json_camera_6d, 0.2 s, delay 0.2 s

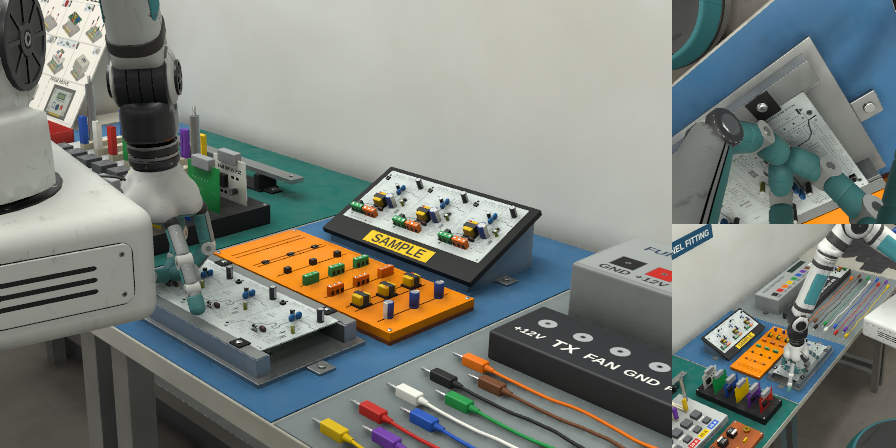R -205 68 1214, 4 92 38, 73 -29 62, 1, tips 0 -7 133, 112 -36 129, 6 6 133, -7 5 133, -112 -36 129. Base. Camera 488, 1 -94 -33
{"arm": {"position": [-0.205, 0.068, 1.214], "rotation": [-0.684, -0.247, 0.687, 0.728, -0.289, 0.621], "gripper": 0.001, "thumb": [0.000, -0.007, 0.133], "index": [0.112, -0.036, 0.129], "middle": [0.006, 0.006, 0.133], "ring": [-0.007, 0.005, 0.133], "little": [-0.112, -0.036, 0.129]}, "base": [0.000, 0.000, 0.000]}

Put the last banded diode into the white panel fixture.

{"arm": {"position": [-0.206, 0.069, 1.214], "rotation": [-0.683, -0.249, 0.686, 0.729, -0.289, 0.621], "gripper": 0.013, "thumb": [0.000, -0.014, 0.132], "index": [0.112, -0.036, 0.130], "middle": [0.008, 0.011, 0.133], "ring": [-0.008, 0.012, 0.133], "little": [-0.112, -0.036, 0.129]}, "base": [0.000, 0.000, 0.000]}
